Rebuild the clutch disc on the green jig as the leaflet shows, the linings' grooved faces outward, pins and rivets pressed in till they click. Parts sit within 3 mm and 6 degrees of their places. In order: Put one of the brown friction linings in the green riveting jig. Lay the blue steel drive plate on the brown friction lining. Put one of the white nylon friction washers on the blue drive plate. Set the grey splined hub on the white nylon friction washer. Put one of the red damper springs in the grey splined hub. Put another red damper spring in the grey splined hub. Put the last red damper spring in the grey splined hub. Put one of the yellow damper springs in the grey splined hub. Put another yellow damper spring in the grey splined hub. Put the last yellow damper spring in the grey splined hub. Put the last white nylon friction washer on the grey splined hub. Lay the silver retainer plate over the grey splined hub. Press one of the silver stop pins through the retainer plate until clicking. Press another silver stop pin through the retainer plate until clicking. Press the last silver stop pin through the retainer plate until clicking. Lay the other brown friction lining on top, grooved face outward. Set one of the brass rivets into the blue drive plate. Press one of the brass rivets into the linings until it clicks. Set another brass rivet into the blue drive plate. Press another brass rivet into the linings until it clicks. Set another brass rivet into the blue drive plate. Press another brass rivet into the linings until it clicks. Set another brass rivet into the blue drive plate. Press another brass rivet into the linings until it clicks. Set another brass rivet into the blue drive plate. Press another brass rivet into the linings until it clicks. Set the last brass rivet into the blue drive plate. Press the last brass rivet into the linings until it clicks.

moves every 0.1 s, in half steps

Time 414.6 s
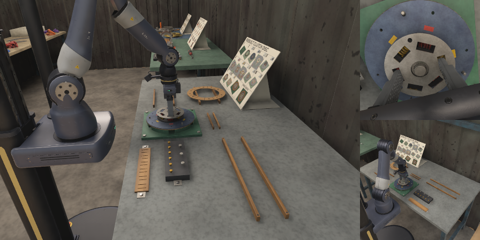C527 R486607480500600501491499600063e439480459

R499498499
hold
hold
hold
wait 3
R499502499
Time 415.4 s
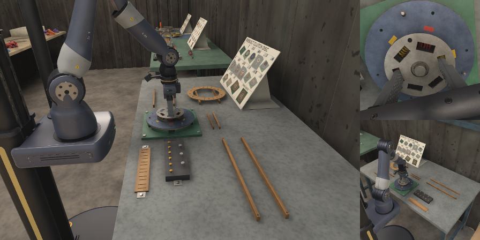C527 R486607480500600500491500600063e439480459

R499504499
R500504500
R500504500
R500504497
R500504497
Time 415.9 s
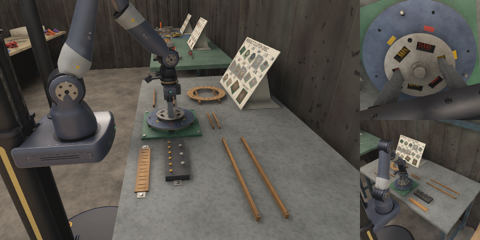C527 R486608480500600500491500600063e440481459

R499504499
R499504499
R499504499
R499504499
R499504499
